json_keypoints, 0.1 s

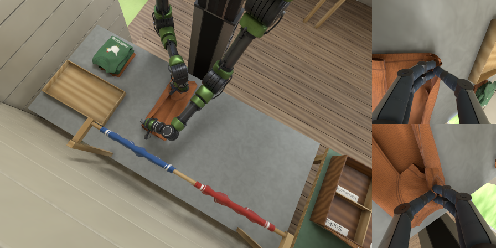R 299 -27 74, -10 -42 -90, -21 -88 43, 0, tips 0 -6 145, 12 6 146, -12 5 145. L 583 -60 40, 1 -49 -87, 3 -87 49, 0, tips 0 7 146, 12 -5 147, -12 -5 147. Base. Camera 726 236 1157, -23 -8 -97, -50 86 5
{"right": {"points": [311.5, 24.0, 182.1, 301.4, -17.8, 69.6, 297.3, -35.3, 78.3], "thumb": [0.0, -6.4, 144.6], "index": [11.5, 5.6, 146.5], "middle": [-11.5, 5.0, 145.2]}, "left": {"points": [581.8, -1.2, 144.5, 583.6, -68.7, 44.8, 583.0, -51.3, 35.0], "thumb": [0.0, 7.1, 145.7], "index": [11.5, -4.7, 146.6], "middle": [-11.5, -5.0, 146.5]}, "base": [0.0, 0.0, 0.000]}

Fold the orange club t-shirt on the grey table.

{"right": {"points": [317.4, 54.1, 163.5, 301.7, 6.6, 53.9, 296.2, -9.9, 63.7], "thumb": [0.0, 17.2, 130.8], "index": [11.5, -14.5, 135.9], "middle": [-11.5, -11.3, 136.7]}, "left": {"points": [581.2, 16.3, 131.8, 583.7, -60.8, 39.3, 583.2, -44.4, 27.9], "thumb": [0.0, -19.8, 129.7], "index": [11.5, 15.3, 135.6], "middle": [-11.5, 15.0, 135.7]}, "base": [-0.1, 0.0, 0.000]}
